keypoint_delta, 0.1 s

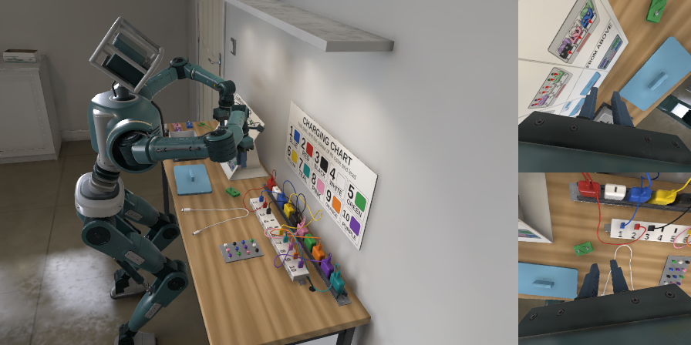R -23 728 1372, 8 100 1, 59 -4 -80, 21. L -103 727 1652, 1 100 0, -79 0 -62, 26. Base. Camera 910, 3 49 87, 100 -6 0

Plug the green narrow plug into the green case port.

R500500500 L500500500 B496534500
